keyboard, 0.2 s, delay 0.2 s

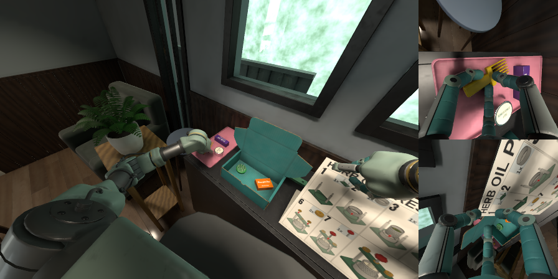R 379 317 218, 21 77 61, -69 55 -46, 30, tips 0 -23 147, 20 11 146, -20 11 146. L -23 582 569, 12 79 61, 16 -62 77, 22, tips 0 17 146, 18 -8 147, -18 -9 147. Base. Head 27 42. Camera 608, 0 68 74, 100 0 0

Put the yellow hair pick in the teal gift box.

L> s1 x19
